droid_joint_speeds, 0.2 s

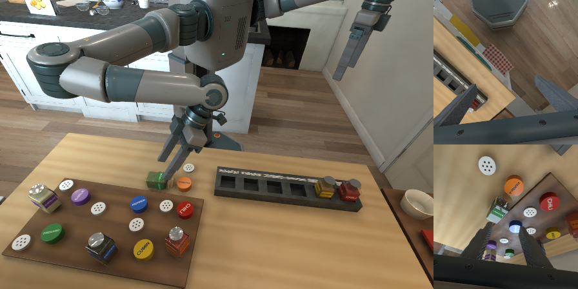R joints 83 85 -91 130 -105 115 -18, 338 -567 111, -25 -47 -85, 89 -46 0, 59. L joints 112 12 -90 86 -69 96 -105, 586 -17 318, 0 0 -100, 0 100 0, 128. Torso joints 620. Base. Camera 703 -799 593, -45 58 -68, 75 65 5

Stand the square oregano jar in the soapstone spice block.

[1.06, -0.09, -1.17, -0.07, 0.15, -0.01, 0.31, 0.54, 0.01, 0.00, 0.00, -0.01, 0.01, 0.00, -0.01, 0.00, -0.007, 0.000, 0.000, 0.00]
